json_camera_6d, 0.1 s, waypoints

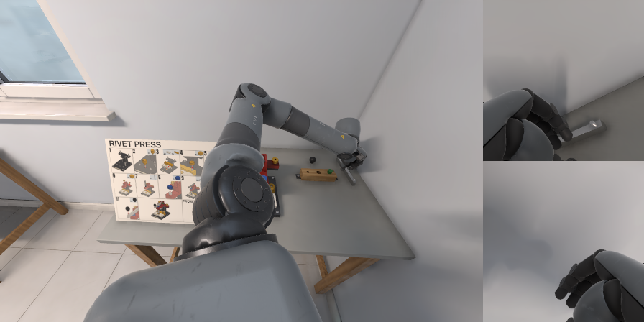R 417 561 216, 3 75 66, 84 34 -42, 34, tips 17 22 123, 26 72 125, 6 72 124, -13 40 67. L 452 26 693, -4 69 72, -96 17 -22, 21, tips 17 -30 122, 25 -67 124, 6 -67 124, -13 -40 66. Base. Head 77 42. Camera 1343, 0 -75 -66
{"right": {"position": [0.417, 0.561, 0.216], "rotation": [0.536, -0.572, 0.621, 0.844, 0.339, -0.417], "gripper": 0.034, "thumb": [0.017, 0.022, 0.123], "index": [0.026, 0.072, 0.125], "middle": [0.006, 0.072, 0.124], "ring": [-0.013, 0.040, 0.067]}, "left": {"position": [0.452, 0.026, 0.693], "rotation": [0.275, 0.703, -0.656, -0.961, 0.174, -0.216], "gripper": 0.021, "thumb": [0.017, -0.030, 0.122], "index": [0.025, -0.067, 0.124], "middle": [0.006, -0.067, 0.124], "ring": [-0.013, -0.040, 0.066]}, "base": [0.000, 0.000, 0.000], "head": [1.340, 0.725]}

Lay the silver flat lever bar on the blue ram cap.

{"right": {"position": [0.417, 0.562, 0.216], "rotation": [0.532, -0.570, 0.626, 0.846, 0.339, -0.411], "gripper": 0.034, "thumb": [0.017, 0.022, 0.123], "index": [0.026, 0.072, 0.125], "middle": [0.006, 0.072, 0.124], "ring": [-0.013, 0.040, 0.066]}, "left": {"position": [0.459, 0.015, 0.706], "rotation": [0.202, 0.702, -0.683, -0.979, 0.128, -0.159], "gripper": 0.027, "thumb": [0.017, -0.025, 0.123], "index": [0.025, -0.069, 0.124], "middle": [0.006, -0.069, 0.125], "ring": [-0.013, -0.040, 0.066]}, "base": [0.000, 0.000, 0.000], "head": [1.340, 0.725]}
